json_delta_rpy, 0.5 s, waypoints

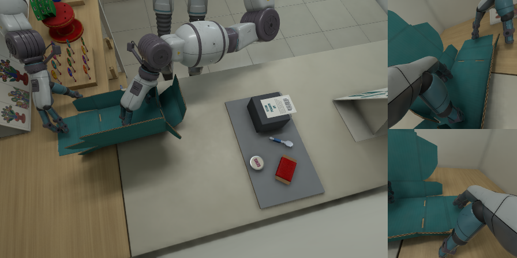R 653 -360 861, 8 40 -91, 99 -16 1, 119, tips 21 -13 152, 30 128 154, 6 129 154. L 640 -114 866, 2 -1 -100, -88 48 -2, 98, tips 21 1 153, 30 -116 155, 6 -117 155. Base. Camera 1036 75 1633, -40 2 -92, -4 100 4

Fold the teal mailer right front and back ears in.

{"right": {"position": {"x": 0.2, "y": 0.2, "z": -0.4}, "thumb": {"thumb_x": 0.0, "thumb_y": 0.0, "thumb_z": 0.5}, "index": {"index_x": -0.2, "index_y": 0.0, "index_z": -0.4}}, "left": {"position": {"x": -3.0, "y": 3.6, "z": -34.1}, "thumb": {"thumb_x": 0.1, "thumb_y": -0.1, "thumb_z": 0.0}, "index": {"index_x": 0.0, "index_y": 0.4, "index_z": -0.1}, "middle": {"middle_x": 0.0, "middle_y": -0.2, "middle_z": 0.0}}, "base": {"forward": 0.1, "left": -0.2, "turn_left": 0.0}}
